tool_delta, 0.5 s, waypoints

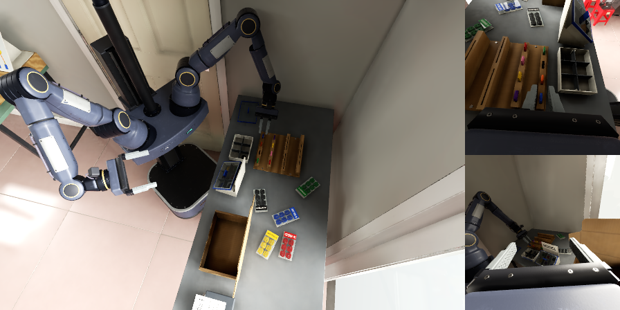R -308 738 376, 92 16 35, 34 12 -93, 110. L 118 1060 742, -16 74 -65, -97 -1 24, 22. Base. Camera 1131, -3 87 50, 100 4 0

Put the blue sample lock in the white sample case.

R500500500500500500500 L475499524501500500500 B500500500
